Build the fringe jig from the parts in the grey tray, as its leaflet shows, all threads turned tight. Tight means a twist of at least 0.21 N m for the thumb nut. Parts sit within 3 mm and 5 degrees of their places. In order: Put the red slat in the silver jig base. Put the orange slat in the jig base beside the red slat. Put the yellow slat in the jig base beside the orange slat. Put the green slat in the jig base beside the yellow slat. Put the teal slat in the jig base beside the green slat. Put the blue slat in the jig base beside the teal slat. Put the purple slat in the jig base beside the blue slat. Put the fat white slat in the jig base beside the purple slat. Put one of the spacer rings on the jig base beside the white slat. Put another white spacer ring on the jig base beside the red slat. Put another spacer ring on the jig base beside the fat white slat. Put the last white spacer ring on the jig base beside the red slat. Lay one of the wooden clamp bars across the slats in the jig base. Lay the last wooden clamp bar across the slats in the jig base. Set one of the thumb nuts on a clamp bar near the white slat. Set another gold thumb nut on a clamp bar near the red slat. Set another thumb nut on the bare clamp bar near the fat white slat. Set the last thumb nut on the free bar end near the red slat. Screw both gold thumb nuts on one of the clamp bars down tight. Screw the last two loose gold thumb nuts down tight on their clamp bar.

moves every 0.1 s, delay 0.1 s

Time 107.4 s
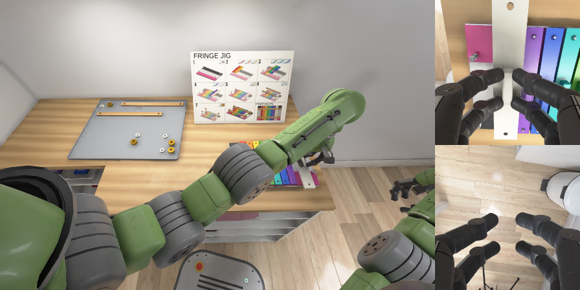C554 R637639296500600500480500598018t518483647i518517646m482517646r482483646e578602253 L573643337500600500400500497007t518512646i518489646m482489646r482511646e509586293

L498504515
L498508516
L498512513
L498513507500500500500
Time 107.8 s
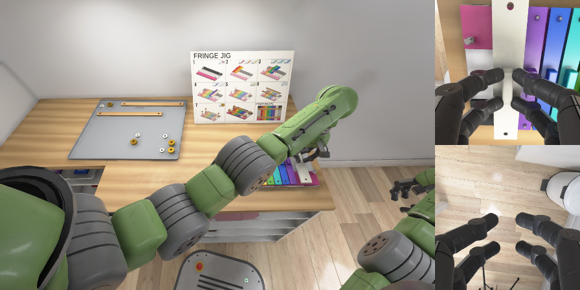C554 R637639296500600500480500598018t518483647i518517646m482517646r482483646e578602253 L572647343500600499400500497007t518512646i518489646m482489646r482511646e510585297

L498513502
L499510500
L498507499
hold
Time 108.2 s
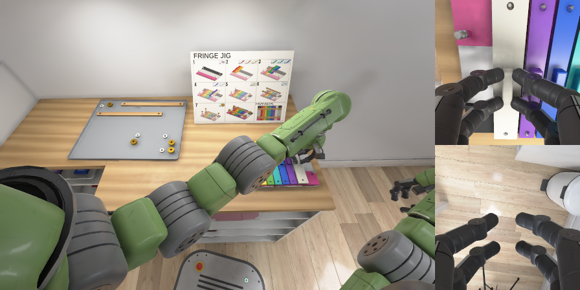C554 R637639296500600500480500598018t518483647i518517646m482517646r482483646e578602253 L572651344500600499400499497007t518512646i518489646m482489646r482511646e511587298

hold
hold
Lt500494498i500508497m500507497r500492497
L499498500t500501500i500501500m500501500r500499500e502501501
L499497500i500499500m500499500r500501500
